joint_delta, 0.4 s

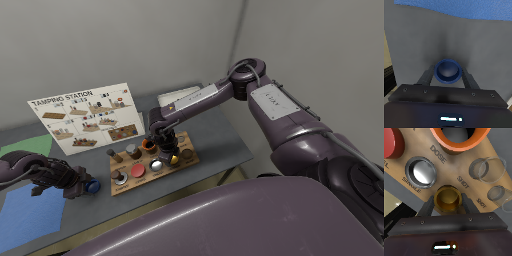R joints 89 15 -112 101 -68 -5 122, 393 -20 52, 0 0 -100, 80 -60 0, 66. L joints 92 69 -121 105 -61 -7 -144, 400 362 26, -1 0 -100, 100 5 -1, 66. Torso joints 777. Base. Camera 124 -24 658, 54 -21 -81, -36 -93 0

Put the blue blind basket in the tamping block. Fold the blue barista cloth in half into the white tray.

R497500498501504492501511 L500500500500500500500498
